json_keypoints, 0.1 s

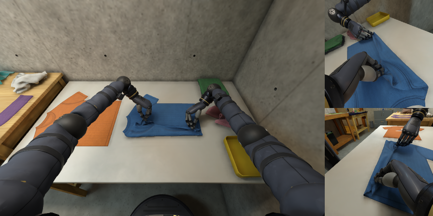R 505 -168 40, -62 0 -79, 0 100 0, 0, tips 15 47 125, 23 52 126, 4 53 128, -12 47 122, -28 49 109. L 558 101 45, -31 3 -95, 10 99 0, 0, tips 18 -44 124, 23 -54 127, 4 -46 125, -13 -47 121, -27 -49 109. Base. Head 0 49. Camera 128 0 622, 66 0 -75, 0 -100 0
{"right": {"points": [579.7, -168.0, 134.3, 505.5, -177.6, 40.0, 505.5, -157.6, 40.1], "thumb": [15.5, 46.8, 124.7], "index": [22.5, 52.2, 126.3], "middle": [3.8, 53.1, 128.5], "ring": [-12.5, 46.6, 122.0], "little": [-27.6, 49.1, 109.2]}, "left": {"points": [595.4, 96.8, 158.9, 559.5, 110.6, 44.9, 557.4, 90.7, 44.9], "thumb": [18.0, -43.5, 124.0], "index": [22.5, -54.3, 126.8], "middle": [3.8, -46.3, 125.3], "ring": [-12.8, -46.9, 121.4], "little": [-27.2, -49.2, 109.2]}, "base": [0.0, 0.0, 0.000], "head": [-0.001, 0.850]}

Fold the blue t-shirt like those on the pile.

{"right": {"points": [580.3, -168.3, 133.7, 506.1, -177.8, 39.4, 506.1, -157.8, 39.5], "thumb": [17.2, 65.9, 116.9], "index": [19.6, 38.2, 120.7], "middle": [4.9, 41.3, 122.3], "ring": [-12.5, 47.5, 122.0], "little": [-27.3, 49.3, 109.1]}, "left": {"points": [596.1, 96.7, 157.9, 560.1, 110.7, 43.9, 558.0, 90.8, 43.8], "thumb": [17.5, -59.7, 117.0], "index": [19.9, -39.2, 120.8], "middle": [4.5, -41.3, 122.3], "ring": [-12.8, -47.2, 121.7], "little": [-27.1, -49.9, 109.2]}}
